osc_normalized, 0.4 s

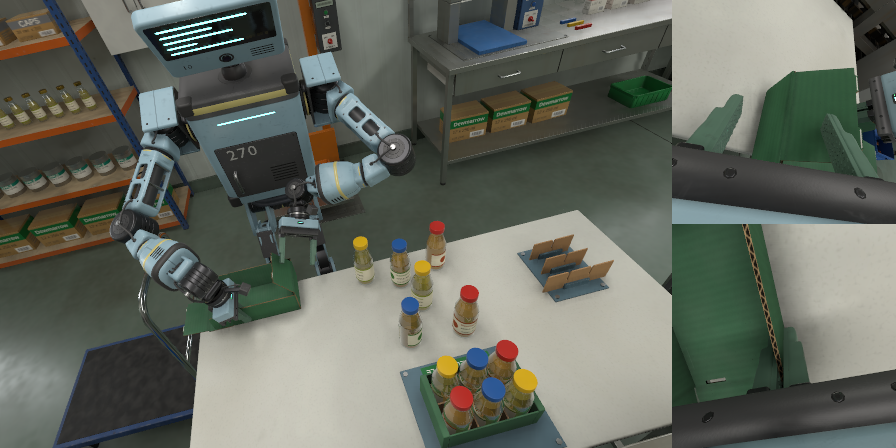R 516 -130 28, -4 26 -97, 100 0 -4, 2. L 425 48 109, 81 -25 -54, 0 -91 42, 79. Base. Camera 1143 143 878, -73 4 -68, 19 97 -15

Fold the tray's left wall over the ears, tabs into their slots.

[0.000, 0.000, 0.000, 0.000, 0.000, 0.000, 1.00, 0.055, -0.228, -0.133, 0.109, -0.202, 0.073, -0.34, 0.000, 0.000, 0.000]
